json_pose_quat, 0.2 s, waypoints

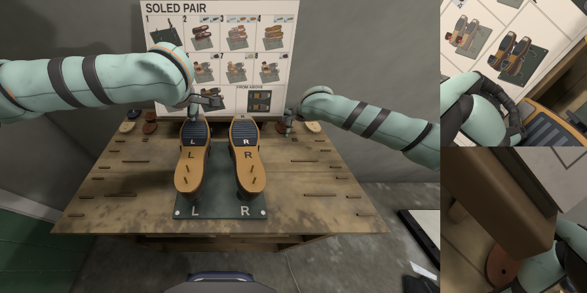R 678 -257 13, 0 -3 -100, 100 1 0, 68, tips 13 -1 105, 18 80 106, 3 80 105. L 576 72 145, 6 -1 -100, -100 0 -6, 0, tips 14 -34 88, 17 -42 89, 6 -37 56. Base. Head 0 33. Camera 231 -1 420, 65 0 -76, 0 -100 0
{"right": {"position": [0.678, -0.257, 0.013], "rotation": [0.009, 0.703, 0.711, -0.011], "gripper": 0.068, "thumb": [0.013, -0.001, 0.105], "index": [0.018, 0.080, 0.106], "middle": [0.003, 0.080, 0.105]}, "left": {"position": [0.576, 0.072, 0.145], "rotation": [0.016, -0.706, 0.708, -0.024], "gripper": 0.000, "thumb": [0.014, -0.034, 0.088], "index": [0.017, -0.042, 0.089], "middle": [0.006, -0.037, 0.056]}, "base": [0.000, 0.000, 0.000], "head": [0.002, 0.569]}

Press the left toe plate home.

{"right": {"position": [0.681, -0.256, 0.012], "gripper": 0.069, "thumb": [0.013, -0.002, 0.105], "index": [0.018, 0.080, 0.105]}, "left": {"position": [0.579, 0.073, 0.151], "rotation": [0.015, -0.706, 0.708, -0.018], "thumb": [0.020, -0.057, 0.072], "index": [0.022, -0.021, 0.072], "middle": [0.006, -0.037, 0.055]}, "head": [-0.001, 0.566]}
